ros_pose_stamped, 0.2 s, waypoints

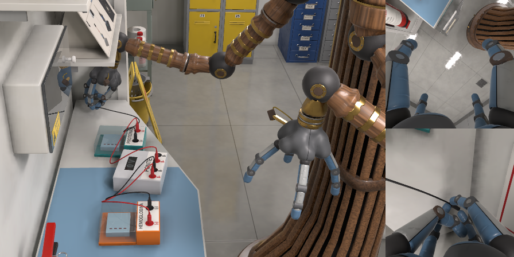R 773 -533 48, 38 8 -92, 55 -82 16, 0, tips 0 34 122, 13 0 179, 0 45 179, -9 1 178. L 372 454 318, 9 -5 -99, -31 -95 2, 195, tips 0 110 179, 110 0 179, 0 -110 179, -110 0 179. Base. Camera 911 1438 1127, -23 -82 -52, -97 25 3
right_pose: {position: {x: 0.7728, y: -0.5326, z: 0.0475}, orientation: {x: 0.933, y: 0.299, z: 0.197, w: 0.020}}
right_gripper: {position: 0.0000}
right_thumb: {thumb_x: 0.0000, thumb_y: 0.0341, thumb_z: 0.1217}
right_index: {index_x: 0.0127, index_y: 0.0004, index_z: 0.1794}
right_middle: {middle_x: -0.0004, middle_y: 0.0448, middle_z: 0.1786}
right_ring: {ring_x: -0.0089, ring_y: 0.0005, ring_z: 0.1776}
left_pose: {position: {x: 0.3717, y: 0.4544, z: 0.3178}, orientation: {x: 0.986, y: -0.157, z: 0.047, w: 0.020}}
left_gripper: {position: 0.1954}
left_thumb: {thumb_x: 0.0000, thumb_y: 0.1098, thumb_z: 0.1788}
left_index: {index_x: 0.1099, index_y: 0.0000, index_z: 0.1788}
left_middle: {middle_x: 0.0000, middle_y: -0.1098, middle_z: 0.1788}
left_ring: {ring_x: -0.1098, ring_y: 0.0000, ring_z: 0.1788}
base: {forward: 0.0000, left: 0.0000, turn_left: 0.000}

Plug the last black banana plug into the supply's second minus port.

right_pose: {position: {x: 0.7533, y: -0.5346, z: 0.0758}, orientation: {x: 0.921, y: 0.300, z: 0.245, w: 0.047}}
right_thumb: {thumb_x: 0.0000, thumb_y: 0.0339, thumb_z: 0.1213}
right_index: {index_x: 0.0029, index_y: 0.0000, index_z: 0.1741}
right_middle: {middle_x: -0.0003, middle_y: 0.0447, middle_z: 0.1787}
right_ring: {ring_x: 0.0014, ring_y: 0.0012, ring_z: 0.1716}
left_pose: {position: {x: 0.3716, y: 0.4546, z: 0.3177}, orientation: {x: 0.986, y: -0.157, z: 0.047, w: 0.019}}
base: {forward: -0.0001, left: 0.0000, turn_left: 0.000}
